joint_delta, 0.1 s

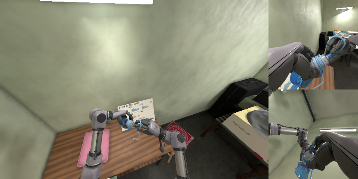R joints 20 -1 89 106 -73 -78, 534 18 473, 21 94 -27, 3 27 96, 47, tips 15 16 125, 23 78 125, 5 78 125, -11 40 66, -27 38 59. L joints 30 -2 101 48 -95 0, 567 80 457, -19 -58 -80, -85 50 -16, 34, tips 15 -20 124, 23 -74 125, 5 -65 126, -12 -43 55, -28 -40 50. Torso joints 704. Base. Head 6 40. Camera 245 9 1028, 76 8 -64, 10 -99 0

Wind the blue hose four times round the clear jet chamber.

R502500483518497480508t500497500i500504500m500506500r500499500l500500499 L500500500498500499485t502475493i499514497m500513494r500500500l500500500 B500500500 E499500
